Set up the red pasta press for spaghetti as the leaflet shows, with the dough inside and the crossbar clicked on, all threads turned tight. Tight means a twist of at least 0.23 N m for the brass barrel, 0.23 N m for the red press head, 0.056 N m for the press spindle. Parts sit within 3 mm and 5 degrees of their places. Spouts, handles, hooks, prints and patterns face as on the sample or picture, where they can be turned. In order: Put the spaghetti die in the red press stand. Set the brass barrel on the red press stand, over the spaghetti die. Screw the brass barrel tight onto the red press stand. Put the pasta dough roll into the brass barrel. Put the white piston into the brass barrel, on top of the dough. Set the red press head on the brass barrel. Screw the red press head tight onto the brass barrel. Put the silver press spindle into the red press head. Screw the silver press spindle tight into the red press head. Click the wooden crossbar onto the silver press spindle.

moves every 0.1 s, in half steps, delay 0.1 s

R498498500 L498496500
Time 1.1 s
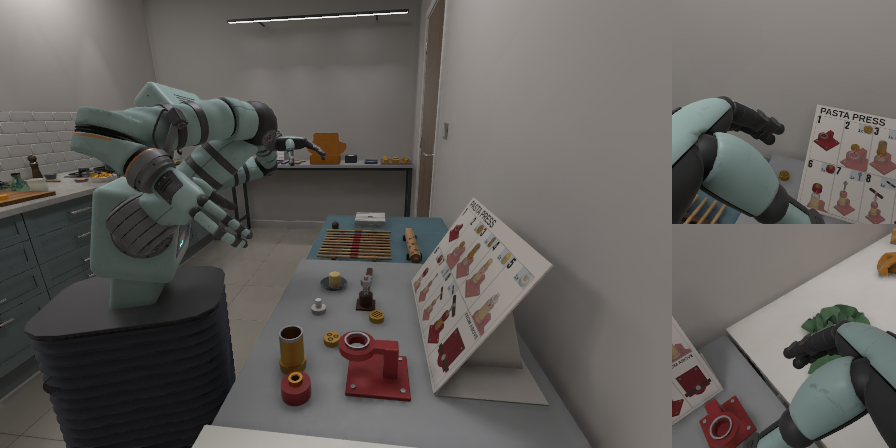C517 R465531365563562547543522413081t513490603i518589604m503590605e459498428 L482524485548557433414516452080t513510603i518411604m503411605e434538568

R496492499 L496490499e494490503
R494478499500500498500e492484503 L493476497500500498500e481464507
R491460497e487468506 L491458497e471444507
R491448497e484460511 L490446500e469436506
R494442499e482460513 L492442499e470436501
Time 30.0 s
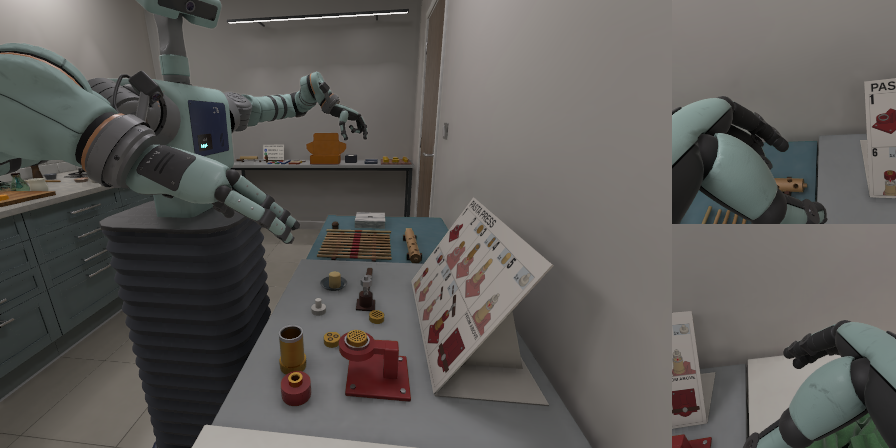C517 R480521332543571556579500439081t513490603i518589604m503590605e374507343 L518510508518587454408500462034t513493605i513429605m505464562e466483590

R497514540492488505500t500510501i500490501m500489500
R498522565486484509500t500511501i500488501m500488500 L498498508
R498530582483478511500t500506500i500495500m500495500
R496540588481474512500t500505500i500496500m500495500
R497548585480472510500t500510501i500494501m500496500
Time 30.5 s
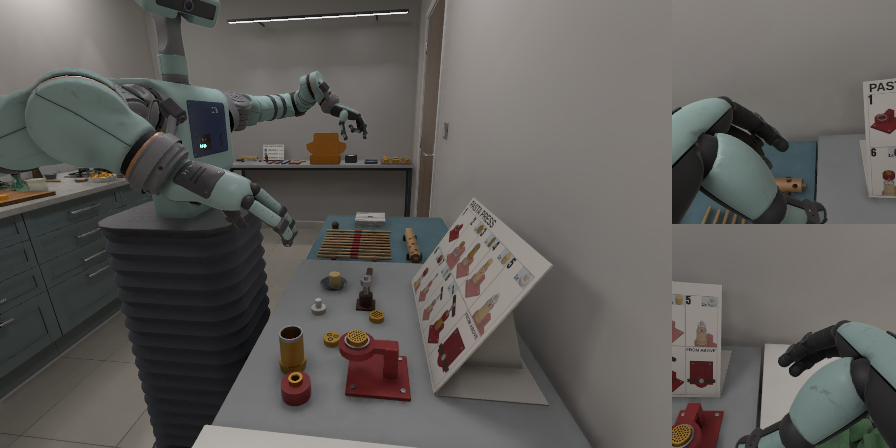C517 R479530349527581552589500454065t513501604i518578606m503579605e374506342 L518510508519587454408500462034t513493605i513429605m505464562e465483590

R497552582479472508500t500502500i500499500m500498500
R496556580479472508500t500510500i500495500m500497500
R495560579478472509500t500497499i500502499m500501500
R498564575478472507500m500501500e533510493
R497570570477474505500m500501500e534530497
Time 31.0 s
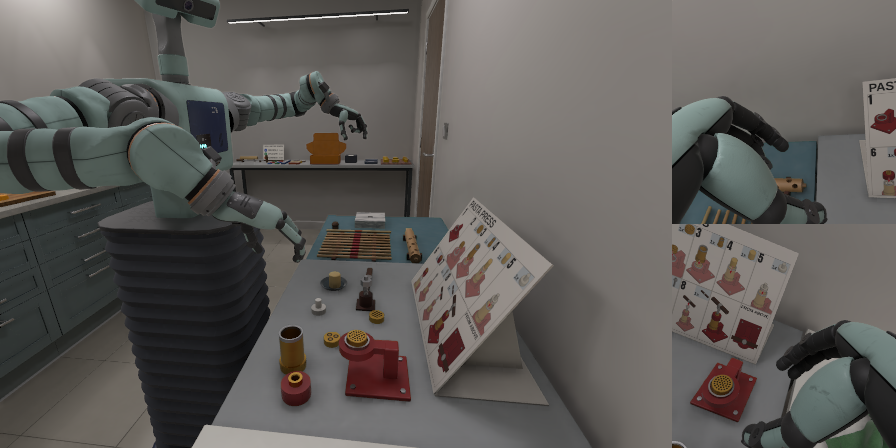C517 R478547370508592539598500478057t513506604i518575605m504576605e380506340 L518510508519587454408500462034t513493605i513429605m505464562e465483590

R497572566476474503500t500497500
R497576559478472502500
R495582553477472501500
R496586545477472501500
R495586541478474499500
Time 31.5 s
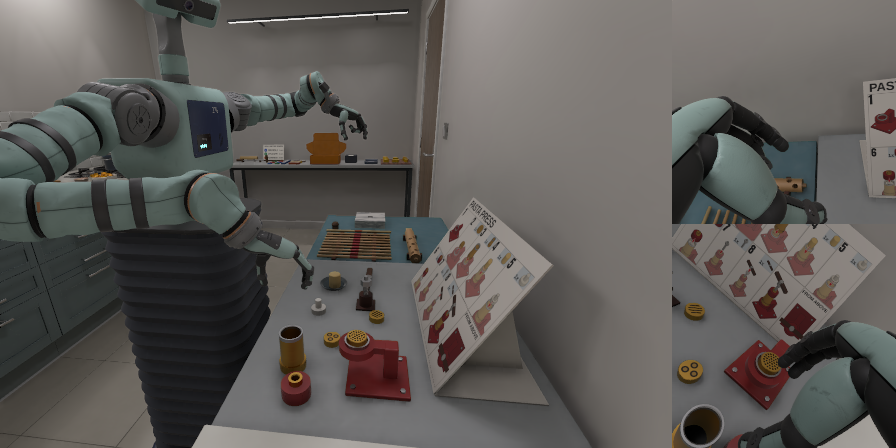C517 R478571384499598518600500504061t513503604i518576605m504576605e389521343 L518510508519587454408500462034t513493605i513429605m505464562e465483590

R496586531479476497500
R497580521481476496500
R497562514485482498500
R497542507489488498500
R497520502494494499500
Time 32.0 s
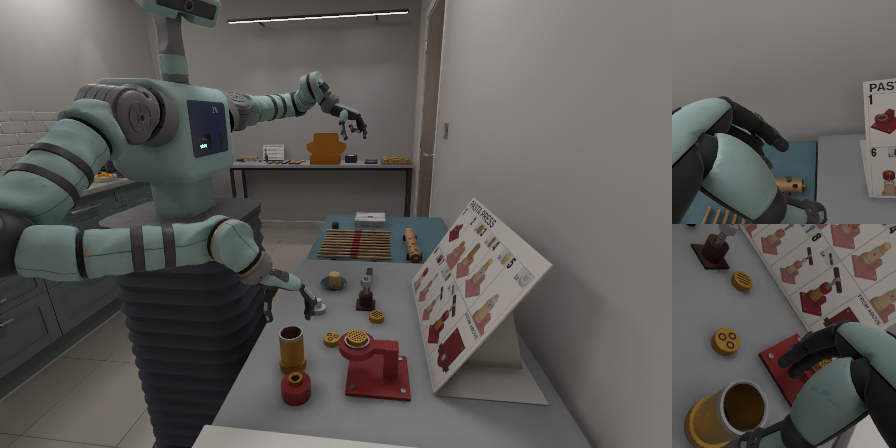C517 R477590389500600501597500523061t513503604i518576605m504576605e391534349 L518510508519587454408500462034t513493605i513429605m505464562e465483590

R496504500497498499500
hold
R498496501
R498500501
R499514503
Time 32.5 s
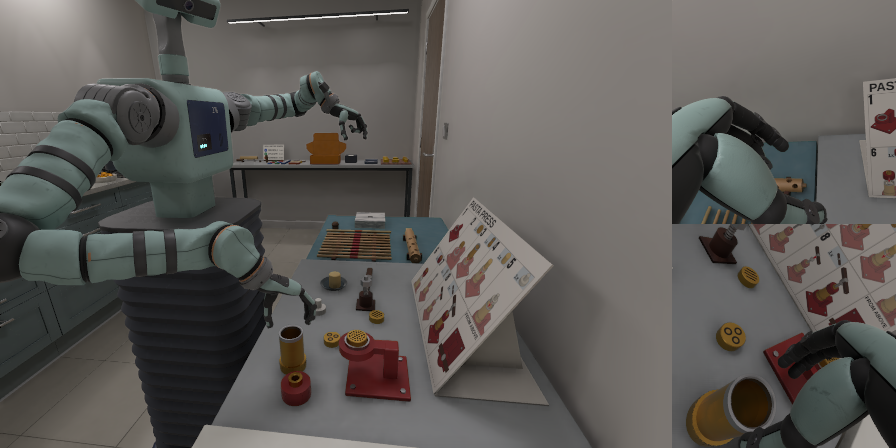C517 R477592389500600500597500524061t513503604i518576605m504576605e391534350 L518510508519587454408500462034t513493605i513429605m505464562e465483590

R502528506
R502532506
R498532504
R498530501
R498526501e498520515
